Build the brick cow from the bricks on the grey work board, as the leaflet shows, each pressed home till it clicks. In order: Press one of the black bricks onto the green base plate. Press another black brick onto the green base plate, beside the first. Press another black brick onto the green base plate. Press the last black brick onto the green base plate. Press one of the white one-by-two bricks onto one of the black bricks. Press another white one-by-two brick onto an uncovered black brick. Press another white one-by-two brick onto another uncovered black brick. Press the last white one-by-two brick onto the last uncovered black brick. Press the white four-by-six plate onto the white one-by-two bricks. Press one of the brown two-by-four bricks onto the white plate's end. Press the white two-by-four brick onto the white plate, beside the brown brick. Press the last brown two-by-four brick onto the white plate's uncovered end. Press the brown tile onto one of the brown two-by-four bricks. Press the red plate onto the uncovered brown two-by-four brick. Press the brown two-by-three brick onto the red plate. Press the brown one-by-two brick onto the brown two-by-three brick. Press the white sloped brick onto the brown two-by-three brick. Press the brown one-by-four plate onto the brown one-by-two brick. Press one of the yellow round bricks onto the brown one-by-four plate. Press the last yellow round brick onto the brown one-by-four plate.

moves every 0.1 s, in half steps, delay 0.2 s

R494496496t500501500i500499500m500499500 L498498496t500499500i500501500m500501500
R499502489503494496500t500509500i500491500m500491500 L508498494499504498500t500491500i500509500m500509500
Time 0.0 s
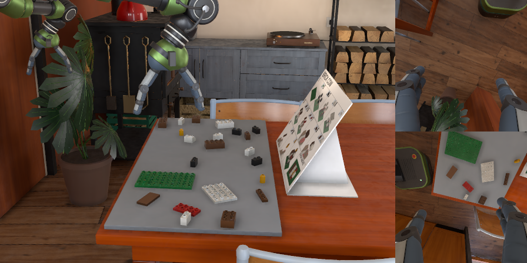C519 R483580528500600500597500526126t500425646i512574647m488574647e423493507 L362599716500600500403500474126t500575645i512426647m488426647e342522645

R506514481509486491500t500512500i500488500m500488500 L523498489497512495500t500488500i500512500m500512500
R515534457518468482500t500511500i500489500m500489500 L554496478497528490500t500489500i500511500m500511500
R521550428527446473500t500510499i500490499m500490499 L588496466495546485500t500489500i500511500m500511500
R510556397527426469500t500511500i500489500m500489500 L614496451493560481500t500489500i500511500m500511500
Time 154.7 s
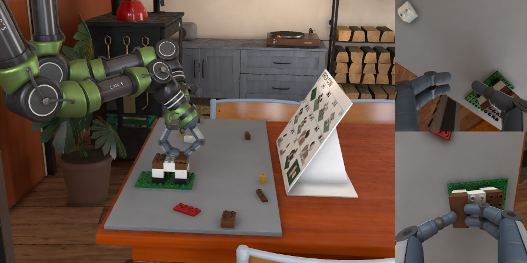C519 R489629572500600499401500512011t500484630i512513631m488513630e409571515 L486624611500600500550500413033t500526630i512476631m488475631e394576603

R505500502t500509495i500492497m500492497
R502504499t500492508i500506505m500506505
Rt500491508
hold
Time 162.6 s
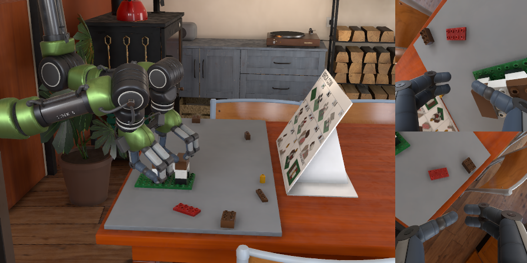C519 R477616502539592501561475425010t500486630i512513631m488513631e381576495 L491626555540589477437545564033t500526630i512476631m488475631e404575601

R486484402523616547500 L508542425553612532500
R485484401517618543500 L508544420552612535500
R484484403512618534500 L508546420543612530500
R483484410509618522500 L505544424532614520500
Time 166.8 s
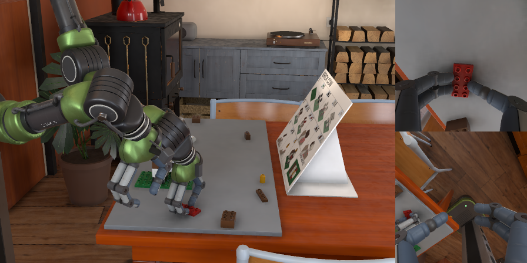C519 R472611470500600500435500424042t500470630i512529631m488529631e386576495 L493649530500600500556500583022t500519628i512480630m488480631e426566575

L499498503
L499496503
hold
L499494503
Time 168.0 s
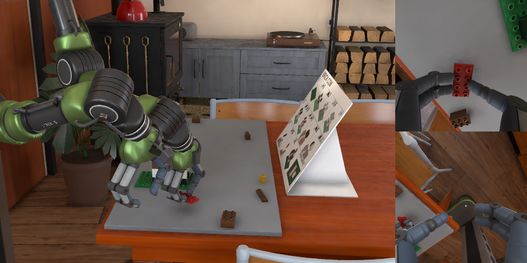C519 R472612470500600500435500424042t500470630i512529631m488529631e386576495 L491640534499600499567501574021t500519629i512481630m488481630e421569580

L440434633499592498500
L440456638502592499500
L439476641501592497500
L445492625501580497500
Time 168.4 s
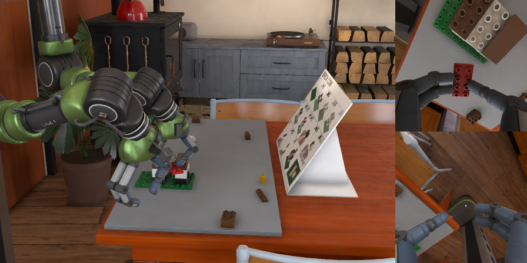C519 R472611471500600500435500424042t500470630i512529631m488529631e386576495 L482628553499600499593502536021t500519629i512481630m488481630e402576600

L457500599500562496500
L471502563501540497500
L485502534501522497500
hold
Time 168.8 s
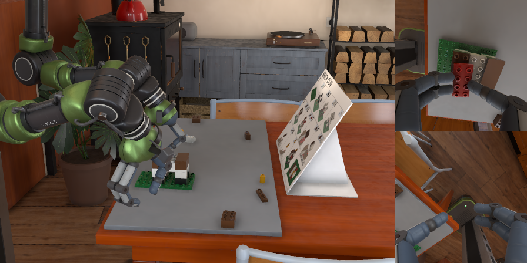C519 R472611471500600500435500424042t500470630i512529631m488529631e386576495 L474627572499600499600501494021t500519629i512481630m488481630e382574613

hold
hold
hold
L496504500498500492500
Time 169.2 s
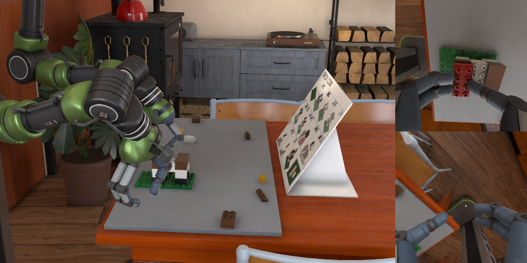C519 R472611471500600500435500424042t500470630i512529631m488529631e386576495 L473627575500600500599500488021t500519629i512481630m488481630e378573614

L496510500497500486500
L496514500497500486500t500496498i500502500m500502500
L497514499
L498514501
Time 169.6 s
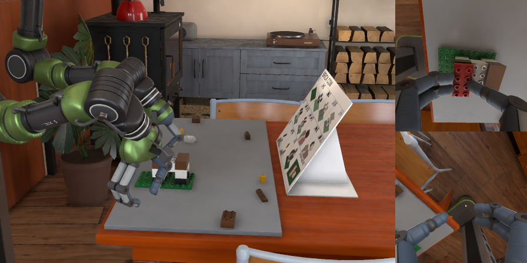C519 R472611471500600500435500424042t500470630i512529631m488529631e386576495 L473628575504600499599496488021t500519629i512481630m488481630e376573615

L498514501
L498512501
L498510501
hold
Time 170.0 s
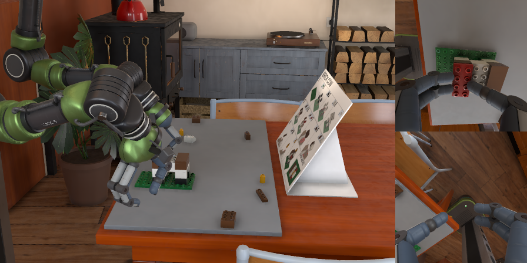C519 R472611471500600500435500424042t500470630i512529631m488529631e386576495 L473630575507600498599493488021t500518629i512480631m488480631e375572616

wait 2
L498504501t500498499i500501500m500501500
L498500501t500500501i500501500m500501500
Lt500502500i500499500m500499500
L498498501t500503500i500497500m500497500
L499494503500500504500t500504500i500496500m500496500
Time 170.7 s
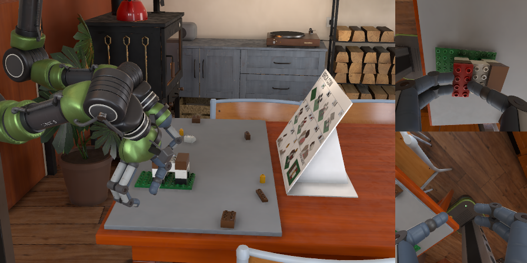C519 R472611471500600500435500424042t500470630i512529631m488529631e386576495 L473630575507600498599493488021t500519629i512480630m488480630e374572616

L499488503502500508500i500498500m500497500
L500484500502500513500t500502500i500499500m500499500
L500486500502500513500
L500490500
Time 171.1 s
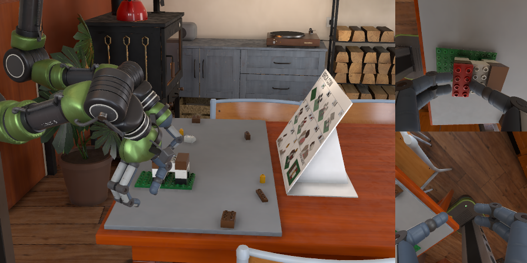C519 R472611471500600500435500424042t500470630i512529631m488529631e386576495 L473630575505600499599495488028t500522629i512477630m488477630e375572615

Lt500501501
hold
hold
Lt500496500i500504500m500504500
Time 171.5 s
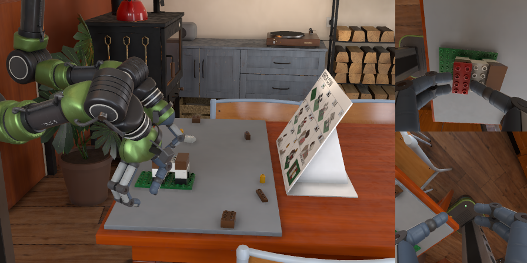C519 R472611471500600500435500424042t500470630i512529631m488529631e386576495 L473628575500600499599500488029t500523629i512477630m488477631e377573614

L498498501502500499500t500495500i500505500m500505500
Lt500495500m500505500
Lt500495500i500505500m500505500
Lt500495500i500505500m500505500
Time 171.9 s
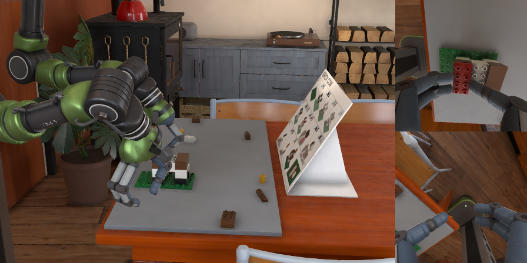C519 R472611471500600500435500424042t500470630i512529631m488529631e386576495 L473628575500600500599500488022t500520630i512481630m488480631e378573614

L496500500t500495500i500505500m500505500
L496504500t500495500i500505500m500505500
L496510500t500498500i500502500m500502500
L495520503t500495497i500503498m500503498
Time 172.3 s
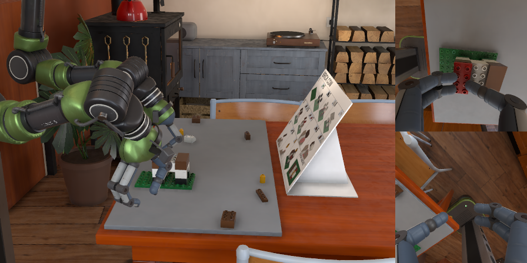C519 R472611471500600500435500424042t500470630i512529631m488529631e386576495 L473628575500600500599500488011t500515630i512486630m488486631e378573614

L493532503t500490494i500507496m500507496
L489540505t500488493i500509495m500510495
L487544506t500493497i500507498m500507498
L493536503t500498500
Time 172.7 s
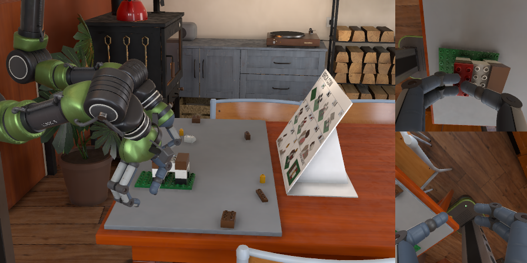C519 R472611471500600500435500424042t500470630i512529631m488529631e386576495 L473630575500600500599500488000t500506625i512491627m488491627e377573614

Lt500500501i500501503m500500503
Lt500500502i500499504m500499504
Lt500501502i500497505m500497505
Lt500501503
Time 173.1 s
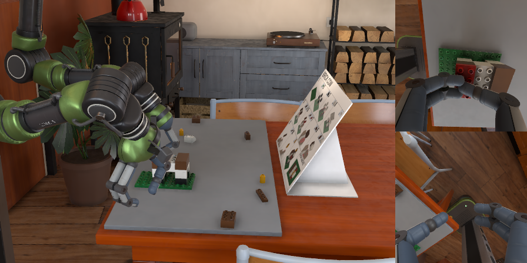C519 R472611471500600500435500424042t500470630i512529631m488529631e386576495 L472631575501600500599499488000t500505624i512496623m488496623e377573614

Li500497506
Lt500502503i500496506m500496506
hold
L494528505
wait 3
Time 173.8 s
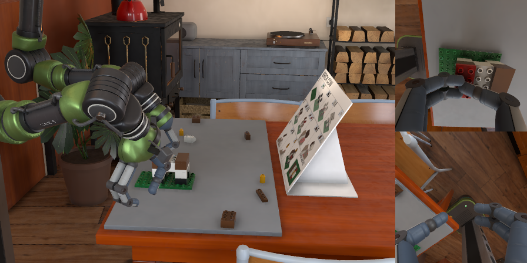C519 R472611471500600500435500424042t500470630i512529631m488529631e386576495 L472631575501600500599499488000t500505624i512496623m488496623e377573614

L494530505
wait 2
L497494504t500503503i500496505m500496505
L495488504500500504500t500504504i500495506m500495506
L495482504t500507504i500492506m500492506
L495482504t500507504i500492505m500492505
L496484502501500502500t500506503
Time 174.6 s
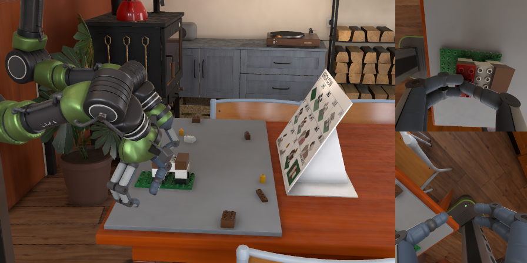C519 R472611471500600500435500424042t500470630i512529631m488529631e386576495 L472630575500600500599500488000t500507626i512494627m488494627e377573614

L496490502
hold
hold
hold
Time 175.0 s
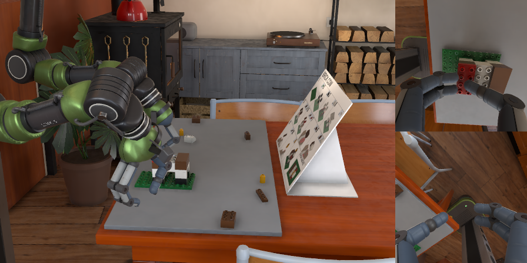C519 R472611471500600500435500424042t500470630i512529631m488529631e386576495 L472628576499600500599501488009t500514630i512487631m488488631e377573614

hold
hold
L497500499
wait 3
L504498498499500498500t500497500i500503500m500503500
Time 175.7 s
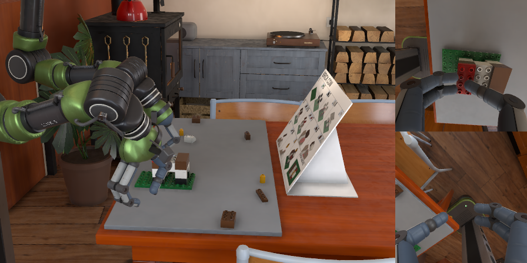C519 R472611471500600500435500424042t500470630i512529631m488529631e386576495 L472628575498600500599502488010t500514630i512487631m488487631e377573614

L507494497498500496500t500496498i500503499m500503499
L509494496t500498500i500503500m500502500
L508496498t500496497i500503498m500503498
L506504499t500500501i500501500m500501500
L502512499
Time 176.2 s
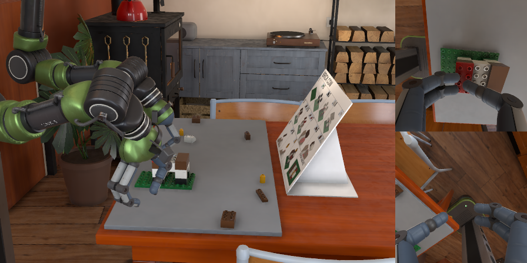C519 R472611471500600500435500424042t500470630i512529631m488529631e386576495 L473628575500600500599500488004t500511629i512490630m488490630e377573614

L496524502i500499501m500499501
L492532502
L488538503
L487544504
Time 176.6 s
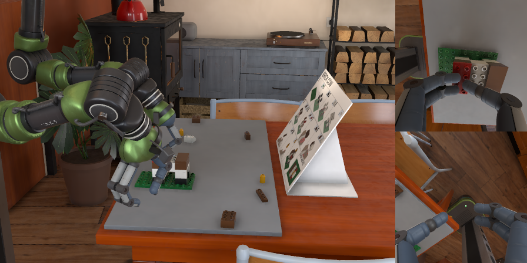C519 R472611471500600500435500424042t500470630i512529631m488529631e386576495 L474629575500600500599500488003t500510629i512490630m488491630e378573613

L485544505t500503503
L487542506502500504500i500498502m500498502
Lt500501502i500500502m500500502
Lt500497501i500502501m500502501
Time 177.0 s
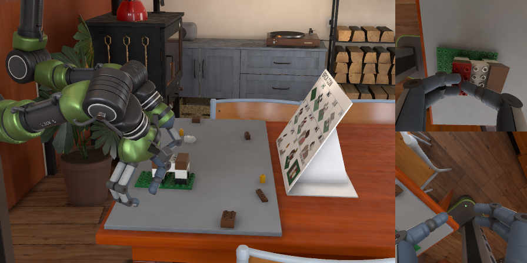C519 R472611471500600500435500424042t500470630i512529631m488529631e386575495 L474630575502600499599498488000t500509626i512492628m488491628e377573614

Lt500494499i500505500m500505500
Lt500494498i500504501m500504501
L499518503t500497499i500501503m500501503
L507492501t500502502i500497505m500497505
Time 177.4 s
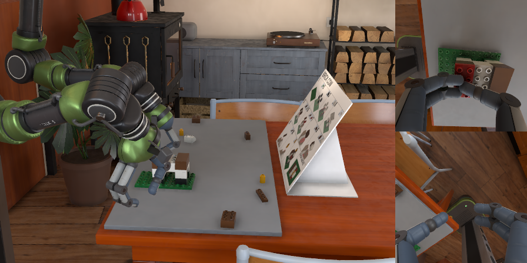C519 R471611471500600500435500424042t500470630i512529631m488529631e386576495 L472631575501600500599499488000t500505624i512496623m488496623e377573614

L509480500t500507505i500493506m500493506
L509480500t500509505i500491506m500491506
L502480499t500509504i500491505m500491505
L496482500499500498500t500506503i500496503m500496503
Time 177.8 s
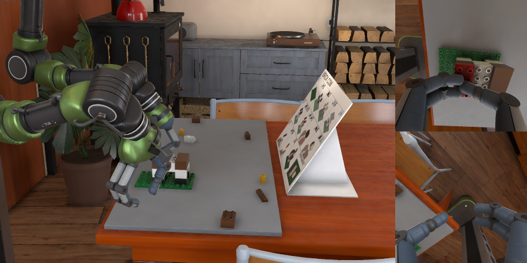C519 R472611471500600500435500424042t500470630i512529631m488529631e386576495 L473630575500600500599500488000t500506626i512494626m488494626e377573614

L491474500498500496500t500502501i500499501m500499501
L494464501
L496464500
L498474501
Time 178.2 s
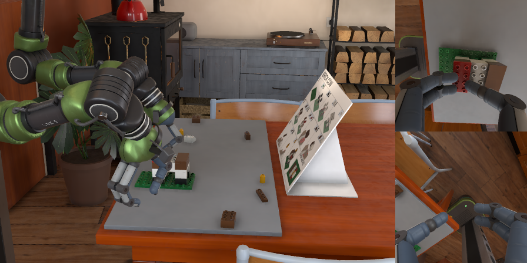C519 R472611471500600500435500424042t500470630i512529631m488529631e386576495 L473627575501600500599499488011t500515630i512487631m488487631e377573614

L498488501
hold
hold
hold
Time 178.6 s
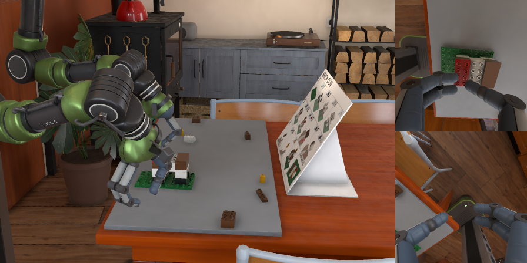C519 R472611471500600500435500424042t500470630i512529631m488529631e386576495 L473623575501600499599499488011t500515630i512487631m488487631e377573614

B500506500
B500515500
B500527500
B500538500
B500548500
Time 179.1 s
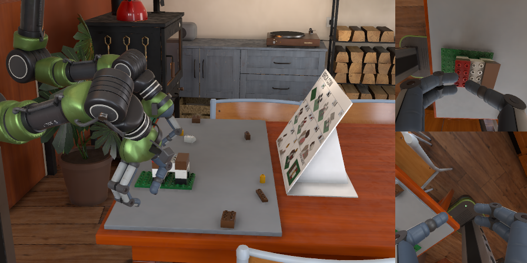C519 R472612472500600500435500424042t500470630i512529631m488529631e386576498 L473623576501600500599499488011t500515630i512487631m488487631e377573617

B500556500
B499562500
B499567500
B499570500
